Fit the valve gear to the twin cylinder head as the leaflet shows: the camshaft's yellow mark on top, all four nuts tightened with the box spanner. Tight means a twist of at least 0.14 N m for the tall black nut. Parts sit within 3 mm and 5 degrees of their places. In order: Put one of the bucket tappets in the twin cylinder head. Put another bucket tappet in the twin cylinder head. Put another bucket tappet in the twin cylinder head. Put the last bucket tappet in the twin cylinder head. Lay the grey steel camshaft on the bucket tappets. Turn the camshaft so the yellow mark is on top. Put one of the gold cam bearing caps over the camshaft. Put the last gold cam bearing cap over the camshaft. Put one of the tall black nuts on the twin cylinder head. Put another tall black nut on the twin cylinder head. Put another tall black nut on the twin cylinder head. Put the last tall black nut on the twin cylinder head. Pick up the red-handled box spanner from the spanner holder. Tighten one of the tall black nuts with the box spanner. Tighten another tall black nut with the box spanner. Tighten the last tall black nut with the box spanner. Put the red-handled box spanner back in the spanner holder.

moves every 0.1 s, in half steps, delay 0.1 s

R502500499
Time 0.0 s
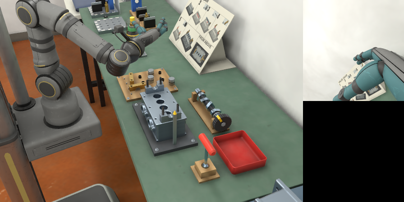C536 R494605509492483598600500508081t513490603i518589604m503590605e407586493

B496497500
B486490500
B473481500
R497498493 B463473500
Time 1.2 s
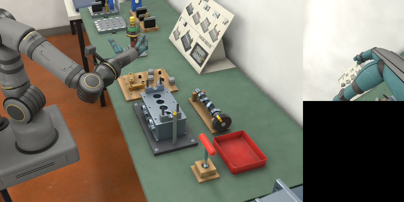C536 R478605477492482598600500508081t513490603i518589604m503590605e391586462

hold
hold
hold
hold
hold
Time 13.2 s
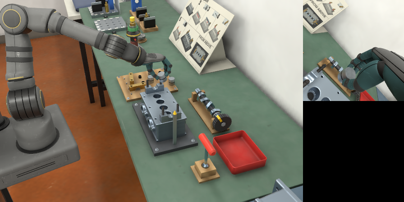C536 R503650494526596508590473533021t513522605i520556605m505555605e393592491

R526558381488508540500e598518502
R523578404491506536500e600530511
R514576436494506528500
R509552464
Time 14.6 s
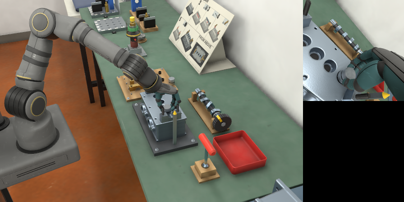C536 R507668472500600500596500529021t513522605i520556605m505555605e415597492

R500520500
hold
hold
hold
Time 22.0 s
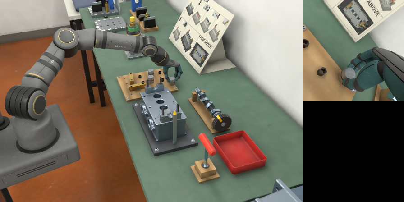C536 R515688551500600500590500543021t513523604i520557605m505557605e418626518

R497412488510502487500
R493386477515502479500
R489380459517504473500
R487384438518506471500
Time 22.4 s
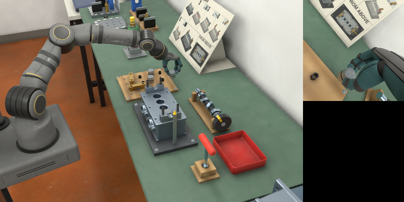C536 R515676549506600505591493541021t513523604i520557605m506556605e414619516

R485396417519506468500
R482414399519506466500
R479436385514506470500
R477456375508508477500
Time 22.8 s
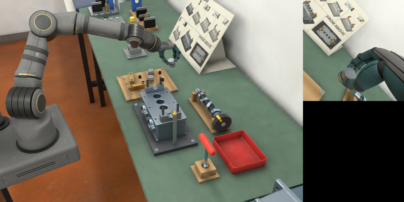C536 R513658538525596516588471537021t513523604i520557605m506556605e405603506

R478474373500508489500
R481488376492508506500e477468440
R484500377484508520500e483494490
R485508376482508529500
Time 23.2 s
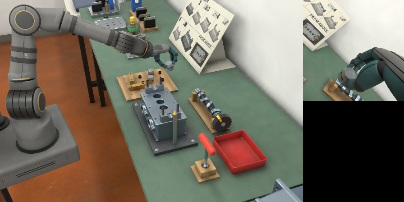C536 R510652518534593517587462532021t513523604i520557605m506556605e400591487

R485518374481508534500t502514496m499493497
R486528372483506537500
R487542380485506537500
R491558394489506535500
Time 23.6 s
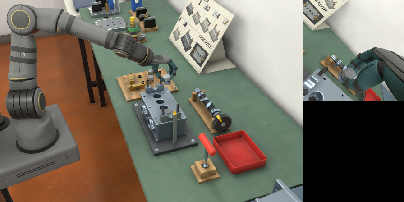C536 R507655497518598507593481531021t513523604i520557605m505556605e400592489

R492560419491504530500
R495544450
hold
hold
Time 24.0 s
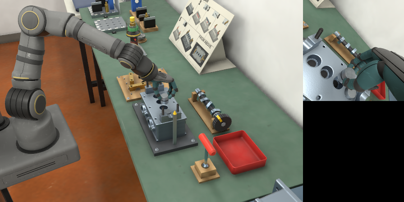C536 R505664482501600501596499529021t513523604i520557605m505556605e408594490

hold
hold
R500508500
R499518498
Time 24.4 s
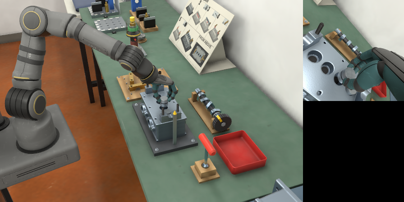C536 R504665481500600500596500529021t513523604i520557605m505556605e408594490

R497524499500502500500
R499526498
R500526500
R502528499
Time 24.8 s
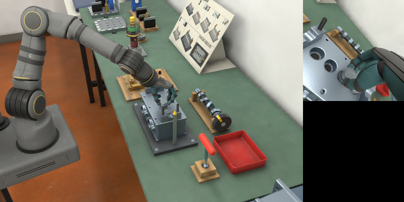C536 R504669481500600500596500529021t513523604i520557605m505556605e409594490

R500522500
hold
hold
hold
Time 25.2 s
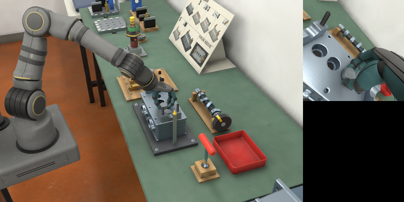C536 R504671481500600500596500529021t513523604i520557605m505556605e410594490

Rt501511497i499494498m500495498
Rt500504499i499498499m500498499
Rt500499500i500501500m500501500
Rt500498500i500501500m500501500
Rt500498500i500502500m500502500
Rt500497500i500503500m500502500
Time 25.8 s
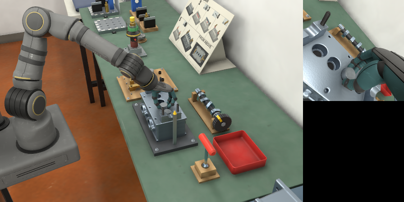C536 R504672481500600500596500529024t513522604i520558605m505557605e410595490

Rt500494500i500506500m500505500
Rt500493500i500506500m500505500
Rt500492500i500506500
Rt500494501
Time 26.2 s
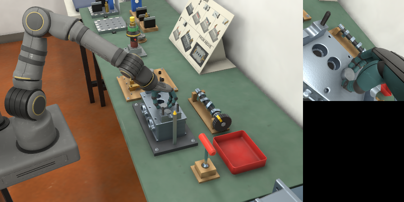C536 R504672481500600500596500529029t513519604i520561605m505560605e410595490

Rt500495501m501502501
Ri500502501
Ri500499501
Rt500499500i500498500m501500500
Rt500504500m500499500
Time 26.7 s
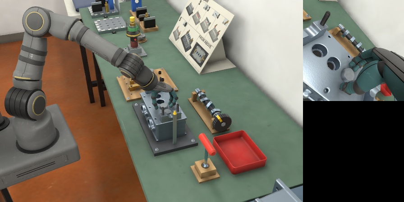C536 R504671481500600500596500529039t513513605i520566606m505564605e410595490

Rt500509499i499496499m500496499
Rt501513498i499495499m499495499
R502482504499498498500t501511498i499497500
R501444508501498491500t500501500i500501500m500502500
R496410528504496483500t499491501i501506501m500507501e442478485
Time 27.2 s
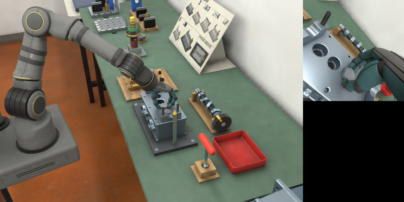C536 R504672481500600500596500529028t513521604i519561605m505560604e410594490

R489400552506496474500t499488501i501507500m500508501e424476484
R484416580509494468500e417482489
R480440604512492467500i500502500m500503500e422488489
R478468615514492466500e439488478
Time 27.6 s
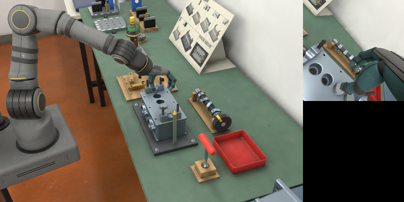C536 R503656488513599503594487531042t512513604i520567605m505566605e399591488

R480488619517490467500e460482451
R481506616517492473500e491478430
R478522615515492483500e507488458
R480532608511492495500e513500501
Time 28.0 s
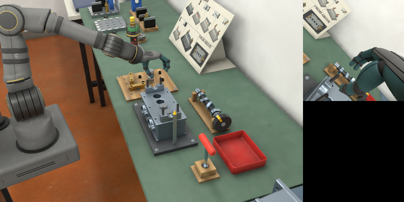C536 R500652508532594513588466534044t512511604i520568605m505568605e391588482

R484534591504492505500e525504509
R491526573500494511500e537500491
R497516560498494512500e528502504
R499510555496496512500e507514547
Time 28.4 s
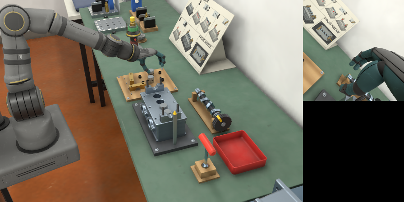C536 R497657523532593517586464536044t512511604i520568605m505568605e395588481

R494520570494494516500e484540608
R490538591488494524500e480568645
R488554607484492528500
R488566611481492532500
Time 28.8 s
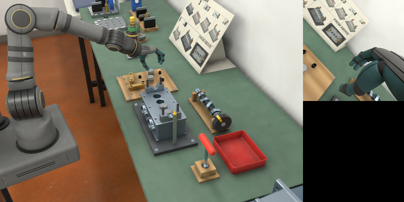C536 R496661536522596515588474540044t512511604i520568605m505568605e394593494

R489576600480494530500
R491582584481496527500
R493568557486498519500
R497542529491498510500
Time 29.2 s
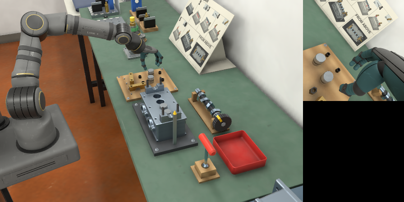C536 R493673553504600504589495545044t512511604i520568605m505568605e396609514

hold
hold
hold
R501520497t500502500i500499500m500499500
